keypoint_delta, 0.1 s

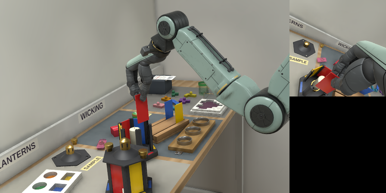R -39 341 1118, -4 100 4, -67 -6 74, 0, tips 20 47 148, 30 64 150, 8 64 150, -14 52 67. Base. Camera 562, -2 29 96, 100 8 0

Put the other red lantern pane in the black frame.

R501502500500500499499500499t501513495i499494497m499493497r500500500 B500500500
